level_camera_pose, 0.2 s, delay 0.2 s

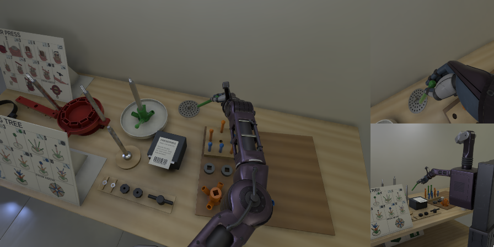R 84 587 512, -67 53 52, 73 35 59, 5, tips 13 29 104, 20 44 105, 6 47 106, -8 36 48, -18 35 43. Base. Camera 747, -4 83 56, 100 5 0
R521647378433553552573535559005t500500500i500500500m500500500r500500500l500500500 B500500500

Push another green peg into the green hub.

R521647378433553552573535559000t498508497i500498500m499492496r500499501 B490483524
